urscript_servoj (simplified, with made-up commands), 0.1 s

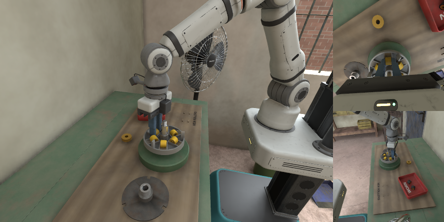R joints -33 31 93 0 55 53, 535 310 92, 1 1 -100, -34 -94 -1, 17. Torso joints 397. Camera 416 734 413, 17 -85 -50, -98 -22 3
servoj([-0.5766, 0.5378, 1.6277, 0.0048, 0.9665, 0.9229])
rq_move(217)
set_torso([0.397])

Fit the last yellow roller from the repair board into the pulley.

servoj([-0.5771, 0.5387, 1.6264, 0.0028, 0.9695, 0.9261])
rq_move(232)
